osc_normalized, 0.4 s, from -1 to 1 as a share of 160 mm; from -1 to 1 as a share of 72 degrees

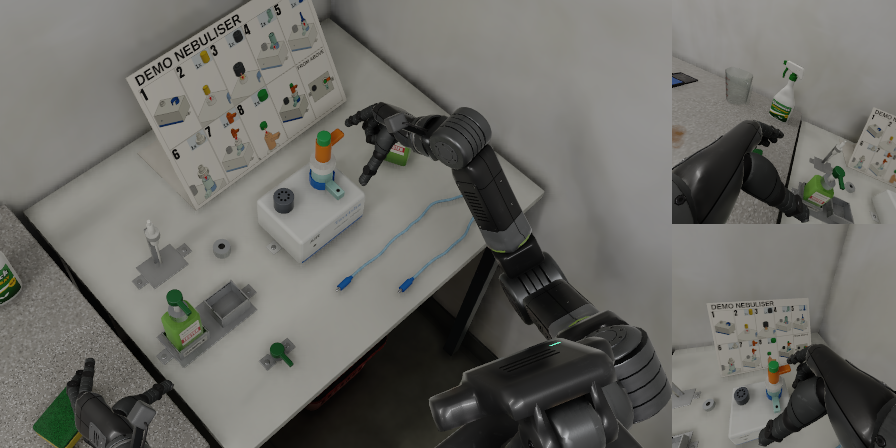R 555 -244 266, 27 49 -83, 90 -43 5, 71, tips 15 -12 123, 15 105 124, 6 43 74, -10 41 66, -22 39 59. L 439 262 232, 53 -63 -57, -77 -64 0, 96, tips 15 12 123, 21 -106 124, 4 -106 125, -13 -107 122, -28 -104 102. Base. Camera -30 298 1322, 39 -34 -85, -60 -80 5

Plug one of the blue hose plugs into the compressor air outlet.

[-0.330, 0.274, -0.183, -0.098, 0.020, 0.332, -0.48, 0.000, 0.000, 0.000, 0.000, 0.000, 0.000, 0.000, 0.000, 0.000, 0.000, 0.000, 0.000, 0.000, 0.000, 0.000, 0.000, 0.000, 0.000, 0.000, 0.000, 0.000, -1.00, 0.000, 0.000, 0.000, 0.000, 0.000, 0.000, 0.000, 0.000, 0.000, 0.000, 0.000, 0.000, 0.000, 0.000, 0.000, 0.000, 0.000, 0.000]
